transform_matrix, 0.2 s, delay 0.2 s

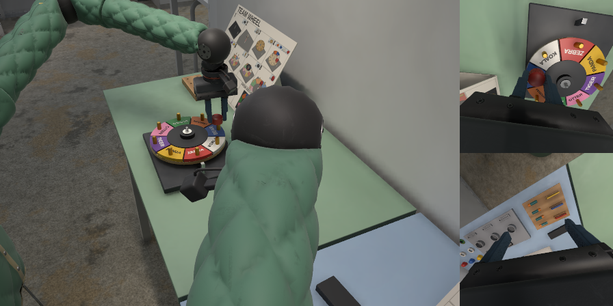R 598 -266 287, 0 0 -100, 11 99 0, 110. L 683 370 118, 1 0 -100, -100 0 -1, 31. Base. Camera 474 -559 706, 20 77 -60, 97 -26 -1
right matrix: -0.994 0.111 -0.002 0.598 0.111 0.994 0.001 -0.266 0.002 0.000 -1.000 0.287; gripper: 0.110
left matrix: 0.001 -1.000 0.013 0.683 -1.000 -0.001 -0.002 0.370 0.002 -0.013 -1.000 0.118; gripper: 0.031
base: 0.000 0.000 0.000

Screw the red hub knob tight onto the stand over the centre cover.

right matrix: -0.994 0.111 -0.001 0.597 0.111 0.994 0.000 -0.266 0.001 0.000 -1.000 0.287
left matrix: 0.306 -0.952 0.000 0.602 -0.952 -0.306 0.004 0.393 -0.003 -0.001 -1.000 0.114; gripper: 0.021
